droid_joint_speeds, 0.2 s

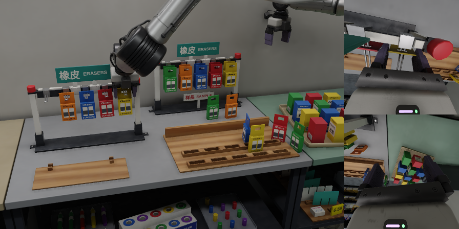R joints 20 49 -38 106 51 -91 32, 431 -329 1155, 0 1 -100, 7 -100 -1, 94. L joints -8 47 -14 98 42 -58 3, 394 422 1057, 32 -7 -94, -24 -97 -1, 57. Torso joints 719. Base. Camera -835 868 1583, 80 -42 -43, -46 -89 0

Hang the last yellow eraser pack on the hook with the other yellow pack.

[0.00, 0.00, 0.00, 0.00, 0.00, 0.00, 0.00, 0.00, -0.09, 0.12, 0.09, 0.24, 0.05, -0.12, 0.12, 0.29, 0.000, 0.000, 0.000, 0.00]
